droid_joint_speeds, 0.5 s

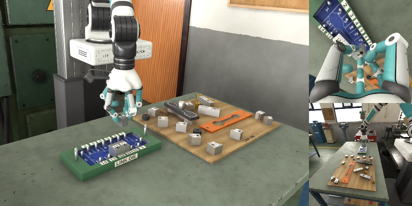R joints 26 31 107 1 42 -117, 527 -219 107, 0 1 -100, -2 100 1, 17, tips 0 -25 147, 26 -8 108, 7 10 147, -8 10 146, -25 -9 108. Torso joints 742. Base. Camera 1150 -684 457, -68 64 -36, 67 74 6

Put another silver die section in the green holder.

[0.18, 0.22, -0.15, -0.01, -0.07, -0.14, 0.98, 0.000, 0.000, 0.000, 0.000, 0.000, 0.000, 0.000, 0.000, 0.000, 0.000, 0.000, 0.000, 0.000, 0.000, 0.000, 0.000, 0.000, 0.000, 0.000]
